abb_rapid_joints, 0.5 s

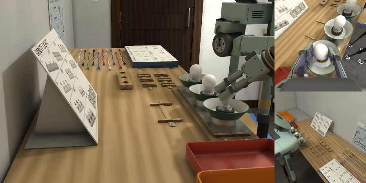R joints -103 96 79 58 43 108 -79, 498 475 976, 37 -62 -69, -91 -40 -13, 45. Torso joints 608. Base. Camera 971 1241 1253, -24 -92 -31, -97 25 1
MoveAbsJ [-102.9,96.0,79.5,58.1,42.7,108.1,-79.4], vmax, fine, tool0;
g_MoveTo 45.3;
Set_torso [608.3];
Set_base [0.0,0.0,0.0];

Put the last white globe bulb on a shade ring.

MoveAbsJ [-103.0,95.8,79.6,58.2,42.8,107.9,-79.3], vmax, fine, tool0;
g_MoveTo 41.3;
Set_base [-0.1,0.2,0.0];
